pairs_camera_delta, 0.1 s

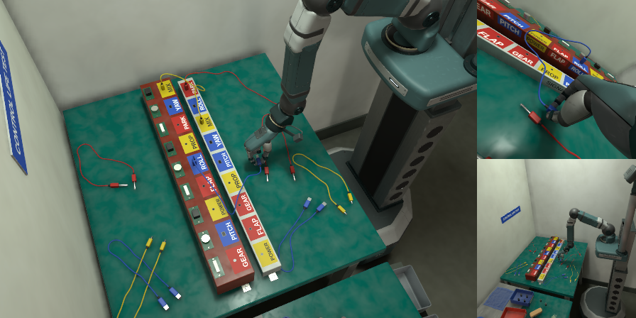R 64 6 1419, 8 65 75, -97 21 -8, 1, tips 15 35 124, 16 58 126, 6 45 62. Base. Camera 1226, 0 -55 -83

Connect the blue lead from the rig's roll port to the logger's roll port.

position x=-8 y=-17 z=-2 rotation rx=+0.0 ry=+0.2 rz=+1.7 grip=-1 thumb thumb_x=+2 thumb_y=+11 thumb_z=-3 index index_x=+1 index_y=-10 index_z=-3 middle middle_x=+0 middle_y=+0 middle_z=+0 | base forward=+0 left=+0 turn_left=+0.0
